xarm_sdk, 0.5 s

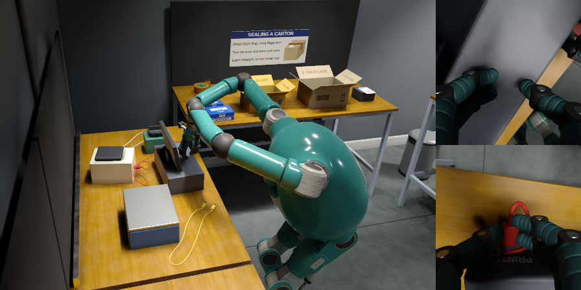R 455 -369 55, 3 6 -100, -36 93 5, 8, tips 0 -13 144, 12 11 145, -12 15 146. L 480 -247 109, 13 -13 -98, -75 -66 -1, 22, tips 0 20 145, 12 -19 147, -12 -20 147. Base. Camera 565 1366 1050, -12 -87 -48, -99 11 4
right.set_servo_cartesian([455.3, -368.5, 54.7, 177.3, 2.9, -158.9])
right.set_gripper_position(57)
right.move_thumb(0.0, -12.6, 143.9)
right.move_index(11.5, 11.4, 144.9)
right.move_middle(-11.5, 14.5, 146.2)
left.set_servo_cartesian([479.8, -247.2, 108.9, -179.5, -10.4, -48.9])
left.set_gripper_position(151)
left.move_thumb(0.0, 20.1, 145.3)
left.move_index(11.5, -18.7, 146.7)
left.move_middle(-11.5, -19.8, 146.5)
base.move(0.0, 0.0, 0.0)

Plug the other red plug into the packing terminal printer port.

right.set_servo_cartesian([453.2, -369.3, 54.8, 177.3, 3.3, -159.0])
right.set_gripper_position(0)
right.move_thumb(0.0, 15.4, 127.5)
right.move_index(11.5, -9.9, 134.1)
right.move_middle(-11.5, -10.5, 134.2)
left.set_servo_cartesian([478.0, -247.9, 101.2, -180.8, -10.1, -48.6])
left.set_gripper_position(146)
left.move_index(11.5, -19.0, 146.5)
left.move_middle(-11.5, -16.9, 148.6)
base.move(0.1, -0.1, 0.0)
